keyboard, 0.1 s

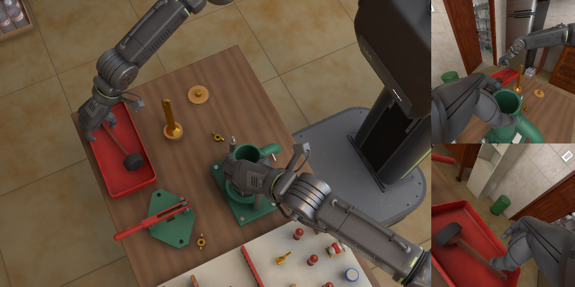R -304 1068 487, 0 100 0, -79 0 -61, 27, tips 13 12 104, 12 66 105, 5 36 62, -9 34 56, -18 33 50. L 42 932 362, 1 76 64, 100 0 -2, 51, tips 11 -8 105, 17 -72 106, 3 -73 105, -11 -68 102, -23 -68 92. Base. Camera 1148, -2 92 39, 100 3 0

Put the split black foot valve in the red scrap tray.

L> d1 r18 x15
